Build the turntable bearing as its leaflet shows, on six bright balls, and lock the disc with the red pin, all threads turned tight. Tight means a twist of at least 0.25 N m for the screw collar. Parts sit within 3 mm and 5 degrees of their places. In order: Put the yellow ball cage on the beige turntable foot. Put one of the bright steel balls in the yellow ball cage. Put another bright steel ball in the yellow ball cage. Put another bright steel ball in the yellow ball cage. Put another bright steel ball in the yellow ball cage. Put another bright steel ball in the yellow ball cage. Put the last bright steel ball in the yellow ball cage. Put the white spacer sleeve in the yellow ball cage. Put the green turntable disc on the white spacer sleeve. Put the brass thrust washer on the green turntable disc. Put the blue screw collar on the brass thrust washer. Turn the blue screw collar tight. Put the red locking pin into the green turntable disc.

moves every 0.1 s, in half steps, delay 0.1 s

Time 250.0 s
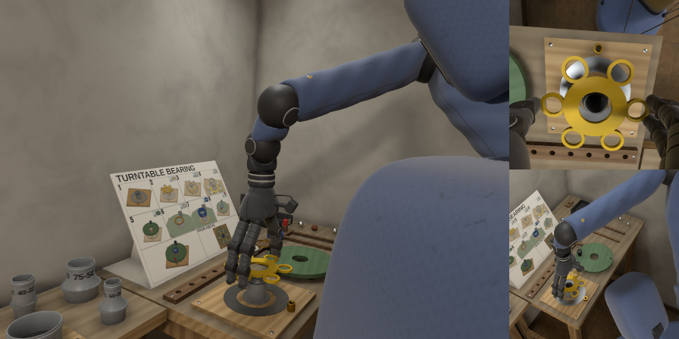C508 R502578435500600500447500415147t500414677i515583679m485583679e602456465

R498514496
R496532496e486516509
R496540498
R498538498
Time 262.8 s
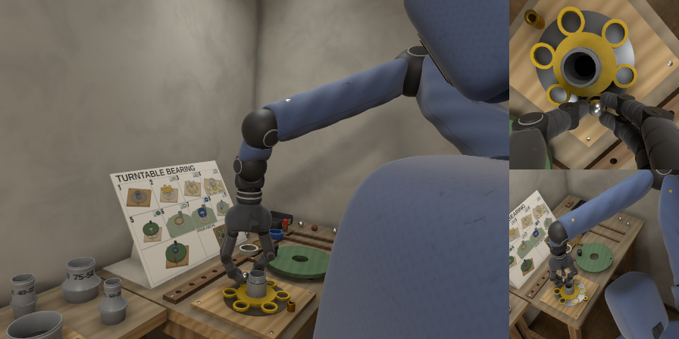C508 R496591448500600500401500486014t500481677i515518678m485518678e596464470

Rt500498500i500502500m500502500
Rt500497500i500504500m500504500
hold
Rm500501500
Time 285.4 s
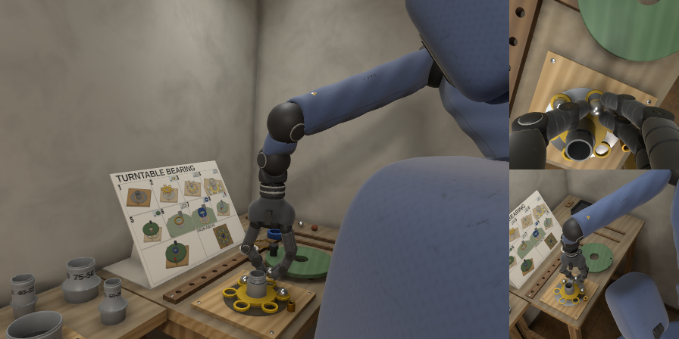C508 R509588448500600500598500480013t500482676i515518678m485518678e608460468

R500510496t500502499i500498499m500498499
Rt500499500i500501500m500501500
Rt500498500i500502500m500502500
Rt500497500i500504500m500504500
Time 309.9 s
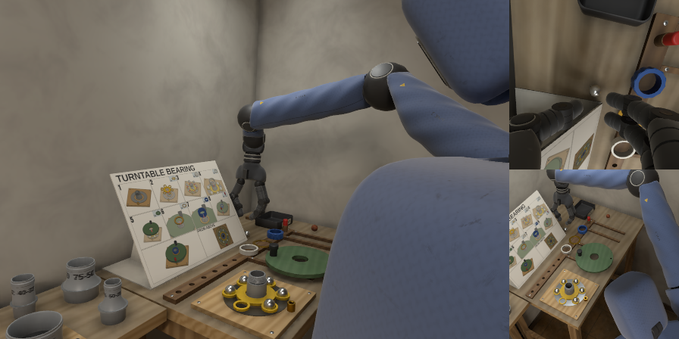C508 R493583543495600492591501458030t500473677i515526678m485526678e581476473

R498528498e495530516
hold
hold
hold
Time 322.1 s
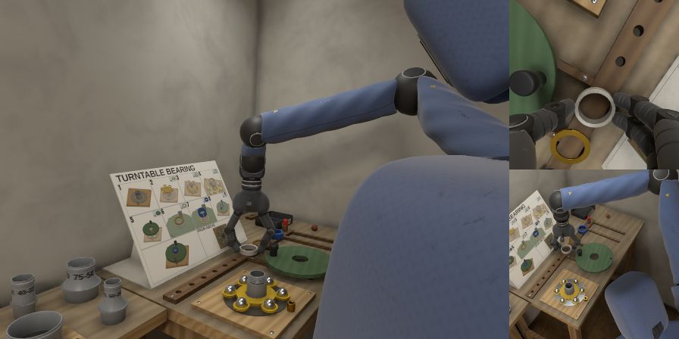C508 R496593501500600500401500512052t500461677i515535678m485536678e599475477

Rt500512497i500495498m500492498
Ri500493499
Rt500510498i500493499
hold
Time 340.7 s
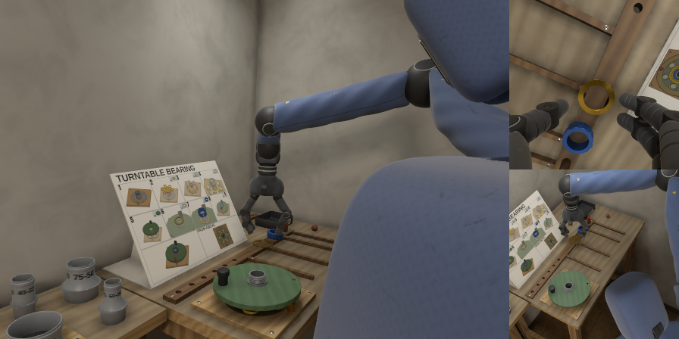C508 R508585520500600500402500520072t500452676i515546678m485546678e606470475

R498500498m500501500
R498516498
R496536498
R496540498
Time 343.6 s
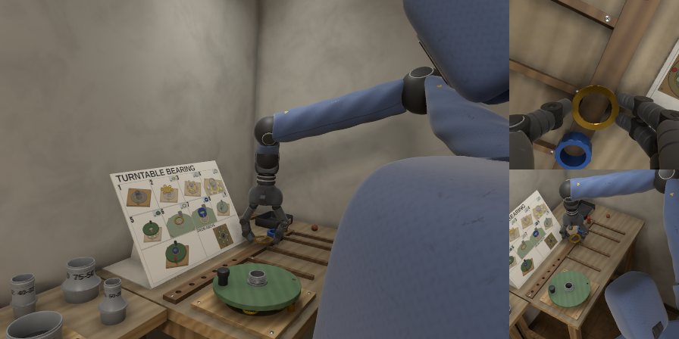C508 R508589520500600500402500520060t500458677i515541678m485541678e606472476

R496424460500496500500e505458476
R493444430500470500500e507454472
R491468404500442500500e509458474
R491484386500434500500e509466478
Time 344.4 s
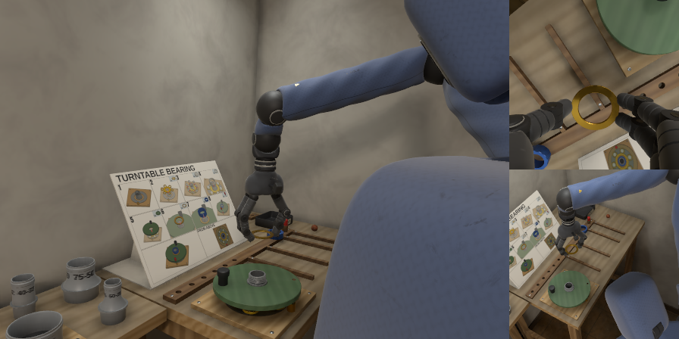C508 R505576479500600501412500452060t500458677i515541678m485541678e610454464

R490498374498440500500e489478482
R488498374498438500500e483478481
R488498376498440498500e479480481
R491498384496444500500e477482481
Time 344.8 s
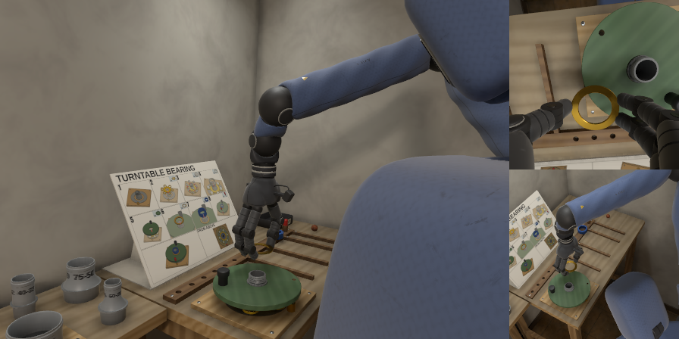C508 R503576448500600502448501415060t500458677i515541678m485541678e606448459

R491500396496450500500
R493510428498466500500
R494520460498482500500
R497514484498492500500
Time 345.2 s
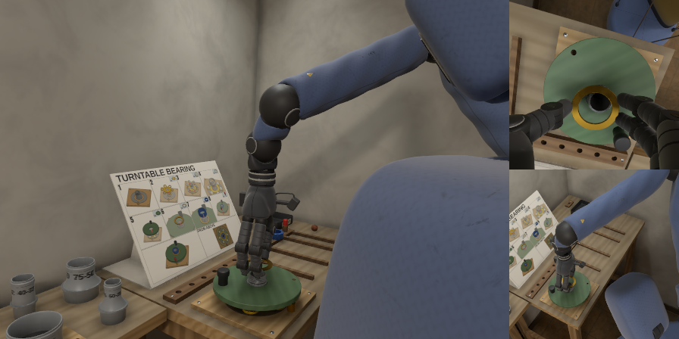C508 R502579435500600501468501405060t500458677i515541678m485541678e601446457

hold
R500498496498500500500
hold
R498498498
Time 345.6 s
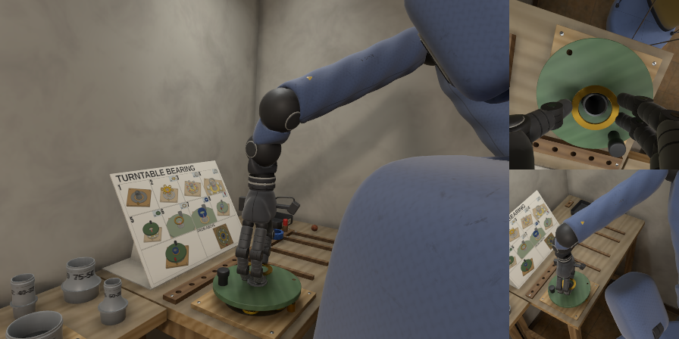C508 R502579435500600500469500405060t500458677i515541678m485541678e601447457

hold
R498500498
R500510498
R500518496
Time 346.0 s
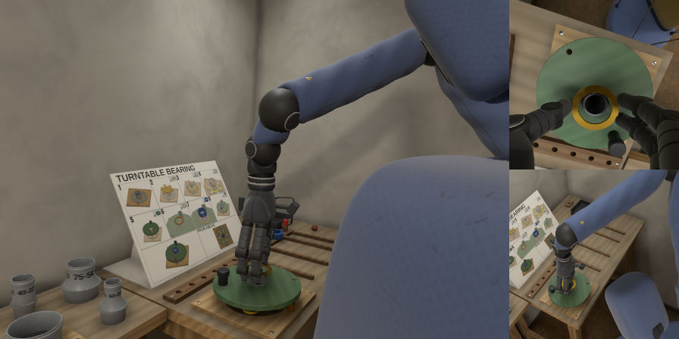C508 R502580435500600500468500405060t500458677i515541678m485541678e601448458

R500518496
R498514498t500506499i500495499m500495499
R498506498t500502500i500498500m500498500
Rt500499500i500501500m500501500
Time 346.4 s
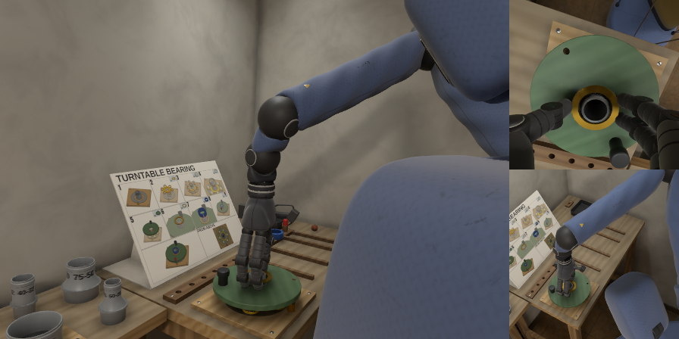C508 R502584435500600500468500405061t500458677i515541678m485541678e599450459

Rt500498500i500502500m500502500
Rt500497500i500504500m500504500
Rt500497500i500504500m500504500
Rt500497500m500503500
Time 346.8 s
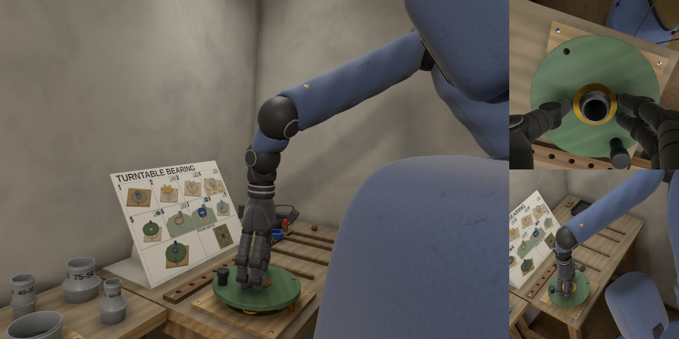C508 R502584435500600500468500405067t500455677i515544678m485545678e599450459

R500500498
hold
hold
hold
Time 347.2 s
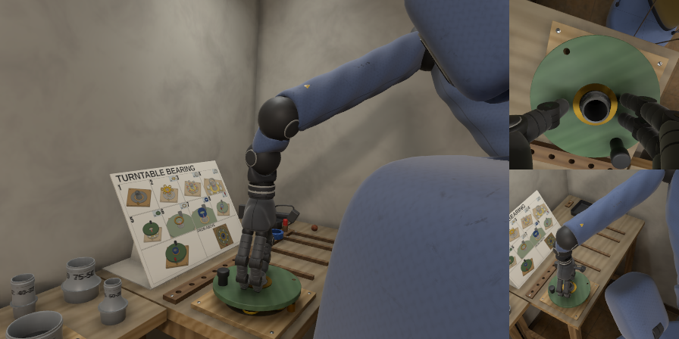C508 R502584435500600500468500405070t500453677i515546678m485546678e599450459

hold
R500470504e511484485
R501444520502498500500t500501500i500499500m500499500e527472477
R509448554502484500500e535478484
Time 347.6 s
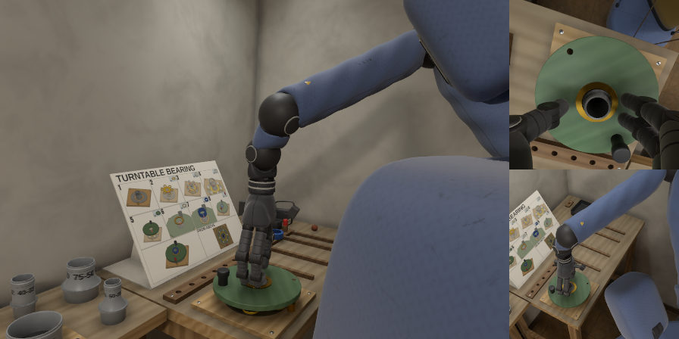C508 R502577439500600500471500404070t500453677i515546678m485546678e602446456

R516470587500470498500e536492496
R517484609500464500500e532500504
R517494615500464500500e524504507
R518498619502464500500e516504505
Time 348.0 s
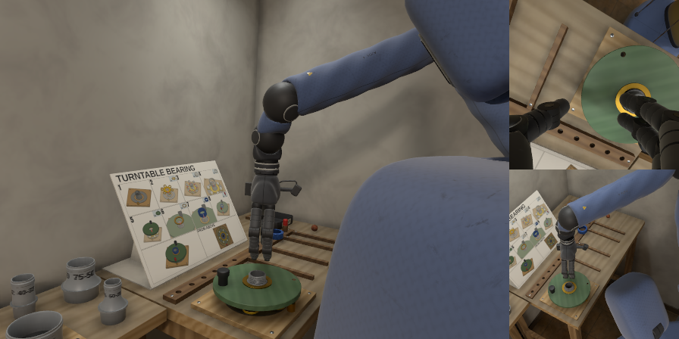C508 R506574460500600499494499400069t500454677i515545678m485545678e610445457

R517500615502464500500e508506504
R517498613502464500500e502506504
R520498617502464500500e496506506
R518498617504466500500e495516516
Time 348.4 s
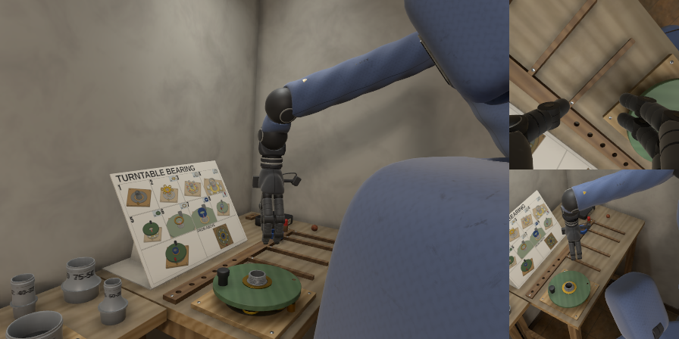C508 R510574487500600498522499402069t500454677i515545678m485545678e611446457

R518498617504464500500e500538534
R520500617502464500500e502554544
R520500617502466500500e496554542
R518498617504464500500e486548535
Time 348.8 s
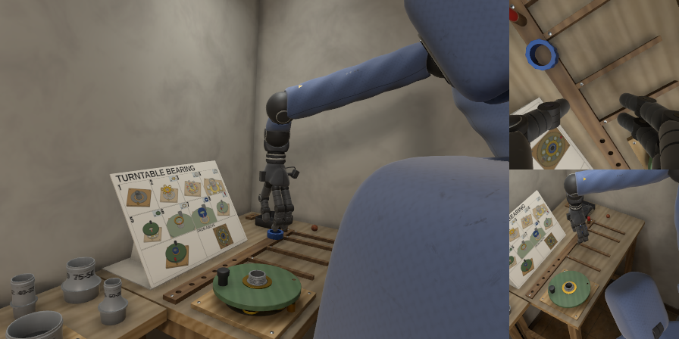C508 R515574513500600498547499412069t500454677i515545678m485545678e611455465

R517498611504464500500e480550535
R515508595504468500500e475546531
R512518576504476500500
R506528546504486500500
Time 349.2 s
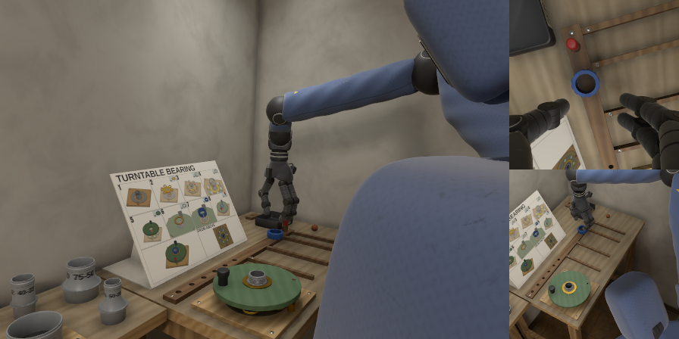C508 R519577537500600499568500426069t500454677i515545678m485545678e607464471

R501534518e491536522
R498522502e497532520
R498506498
R498498496
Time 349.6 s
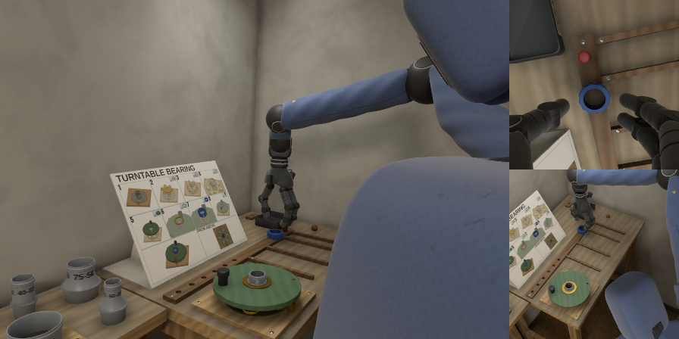C508 R519581538500600500568500427069t500454677i515545678m485545678e607468473

hold
hold
hold
R496518496
R496538496
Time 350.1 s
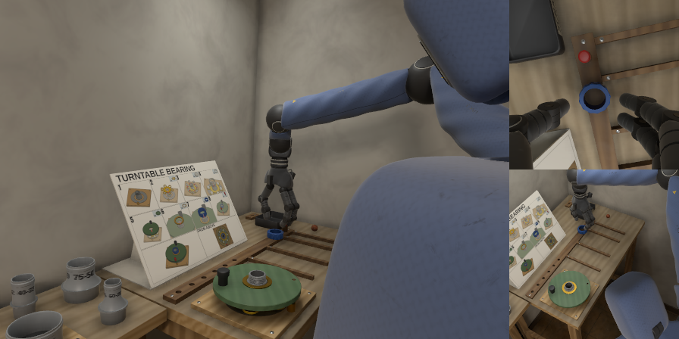C508 R519582538500600500568501427069t500454677i515545678m485545678e607469474

R498540496500500498500
R498528496
R498522496
R500520496
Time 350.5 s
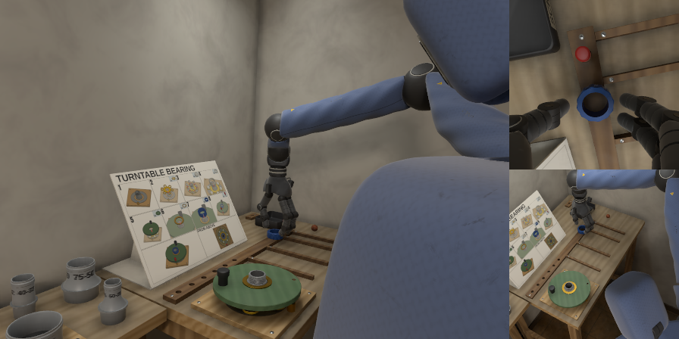C508 R518591538500600500568500427069t500454677i515545678m485545678e606473476

R500512498
hold
hold
Rt500504500i500496500m500496500
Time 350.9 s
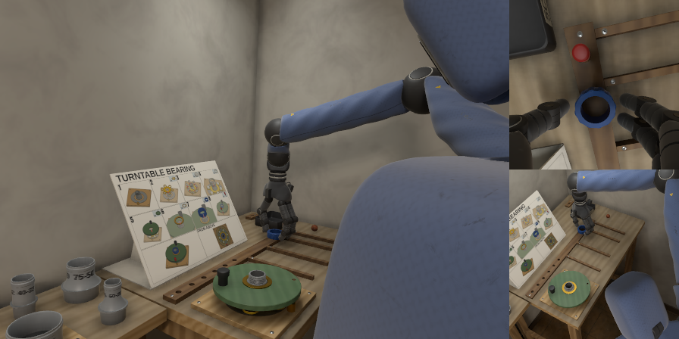C508 R518593538500600500568500427068t500454677i515544678m485545678e606474477

Rt500505500i500495500m500495500
Rt500505500i500495500m500495500
Rt500505500i500495500m500495500
Rt500505500i500495500m500495500
Rt500505500i500495500m500495500
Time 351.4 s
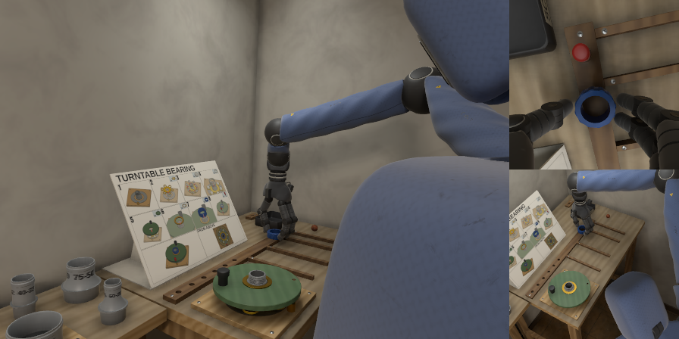C508 R518593538500600500568500427055t500461677i515538678m485539678e606474477

Rt500505500i500495500m500495500
Rt500506500i500495500m500495500
Rt500501500i500499500m500499500
Rt500508498i500494499m500494499
Rt500516495i500488497m500489497
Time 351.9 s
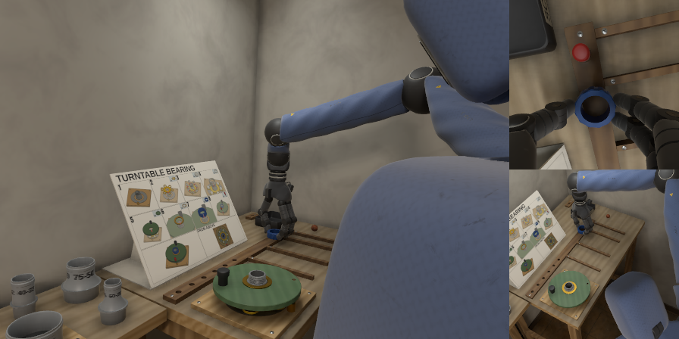C508 R518593538500600500568500427050t500463677i515536679m485536678e606474477

Rt500521494i500484496m500484496
Rt500520494
Rt500520494i500483496m500484496
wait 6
R498494496
R498486496
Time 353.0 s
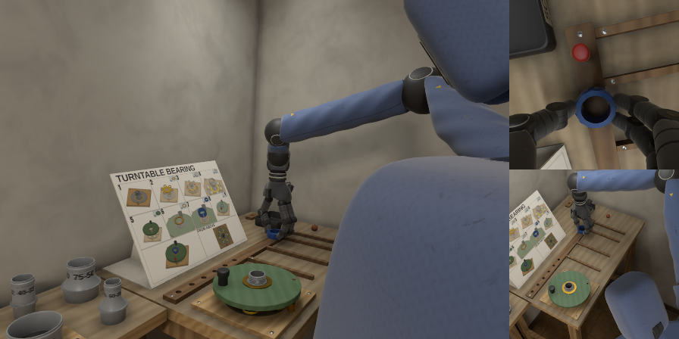C508 R518592538500600500568500427047t500465676i515535678m485535678e606474477

R500462498
R500436496
R495422482
R492424464500494500500e499458474
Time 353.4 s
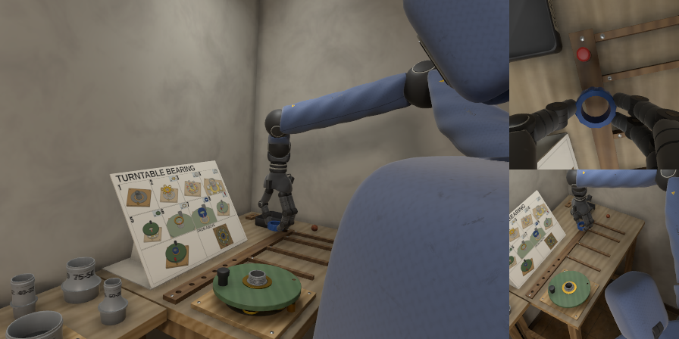C508 R518579535500600500569500427047t500465676i515535678m485535678e607468473

R492444448500468500500e501456472
R489468434498438500500e503460474
R486486419498424500500e509472482
R483492405500422500500e518488493
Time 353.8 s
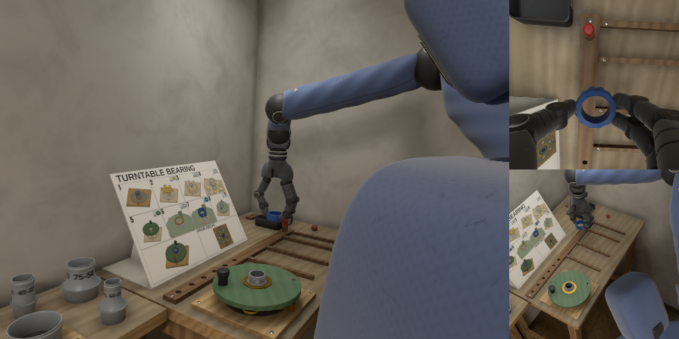C508 R515573520500600501594500467047t500465676i515535678m485535678e610458467

R481496397500420500500
R481496397498422500500
R481496393498420500500
R481496393498420500500
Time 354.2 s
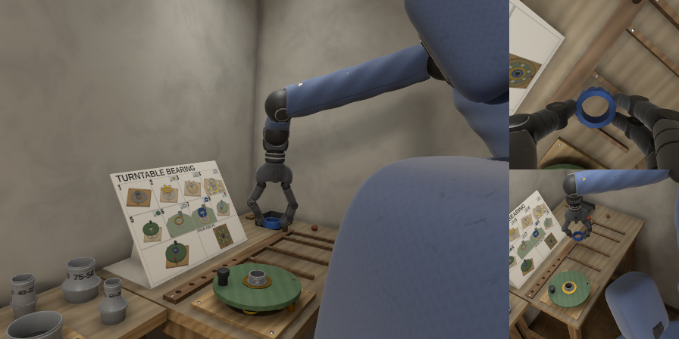C508 R512573500500600501598500520047t500465676i515535678m485535678e612452462

R483498393498422500500
R481498393498420500500e491468472
R481496397498422500500e487468471
R481496393498420500500e485470471
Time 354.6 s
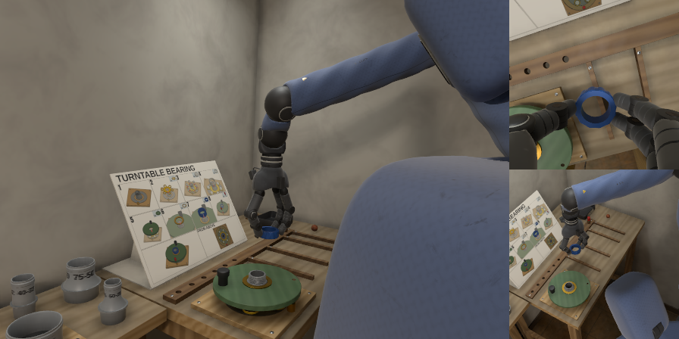C508 R508573474500600501563499578047t500465676i515535678m485535678e610444455

R481496393498420500500e483472471
R483498393498420500500e481474471
R481498393498420500500e479474471
R481496397498422500500e477476471
